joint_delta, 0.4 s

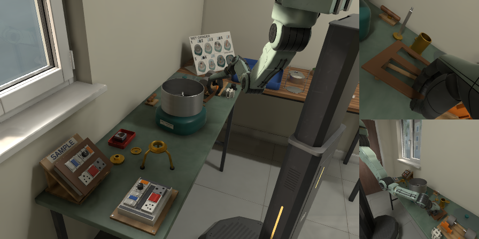R joints 44 35 58 32 -72 -60, 633 -379 884, 1 0 -100, 98 20 1, 16, tips 20 37 148, 31 72 150, 8 72 150, -13 50 70. Torso joints 732. Base. Camera -336 999 1700, 57 -63 -53, -72 -70 5

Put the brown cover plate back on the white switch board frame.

R533459627576450508485t504530489i497485495m499485493r500501497
